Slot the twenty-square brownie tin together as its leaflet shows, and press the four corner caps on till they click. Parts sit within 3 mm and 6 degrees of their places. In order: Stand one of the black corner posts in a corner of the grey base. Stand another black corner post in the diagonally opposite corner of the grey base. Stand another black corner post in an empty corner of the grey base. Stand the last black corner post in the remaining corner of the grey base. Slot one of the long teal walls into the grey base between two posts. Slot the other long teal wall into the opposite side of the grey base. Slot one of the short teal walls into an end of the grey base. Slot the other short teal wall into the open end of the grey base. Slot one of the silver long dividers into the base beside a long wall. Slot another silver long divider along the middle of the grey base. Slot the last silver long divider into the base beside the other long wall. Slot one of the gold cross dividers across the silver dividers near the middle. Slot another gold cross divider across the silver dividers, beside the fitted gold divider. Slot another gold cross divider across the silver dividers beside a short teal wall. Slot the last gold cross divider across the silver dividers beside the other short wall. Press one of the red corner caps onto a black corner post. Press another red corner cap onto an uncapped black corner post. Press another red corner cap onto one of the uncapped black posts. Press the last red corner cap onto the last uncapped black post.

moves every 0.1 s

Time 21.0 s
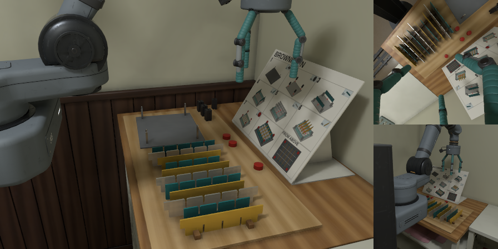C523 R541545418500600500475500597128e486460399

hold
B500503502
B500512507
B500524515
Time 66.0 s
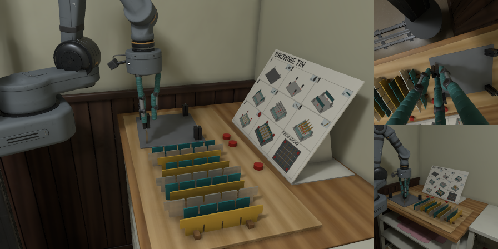C523 R471589468500600500434500575026e430473471

hold
R500501500
R500503500500501500500
R500504500
R500504500e504501505
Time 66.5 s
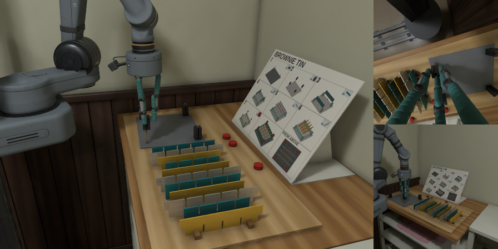C523 R471591468500600500435500576026e431473471

R500505500
R499505500
R500503500
R500501500
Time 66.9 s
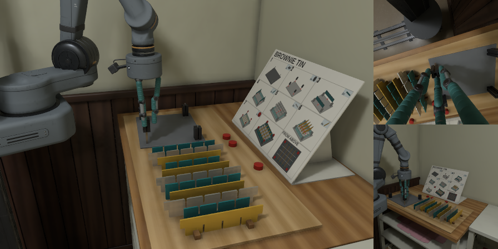C523 R471592468500600500435500576026e432474472

hold
hold
R500505500
R500512500
R500518500
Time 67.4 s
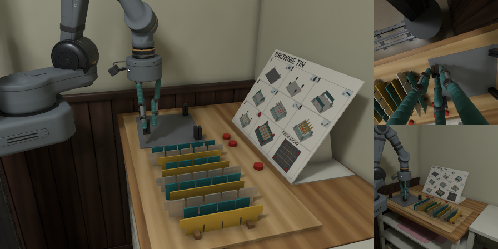C523 R471594468500600500435500576026e435474472

R500520500e518508504
R500517500e515509503
R500513500e511507501
R500508500
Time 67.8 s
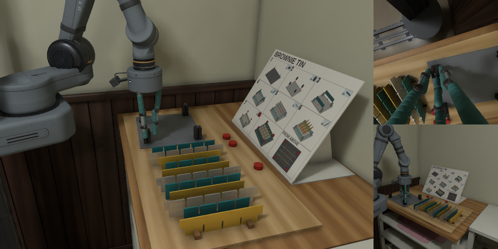C523 R471602468500600500435500576026e442477472

hold
hold
R500501500500500500513
hold
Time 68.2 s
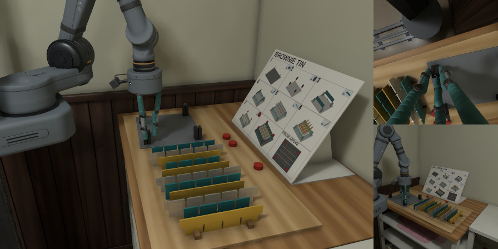C523 R471603468500600500435500576027e443478472

hold
hold
R500498500
R500494500
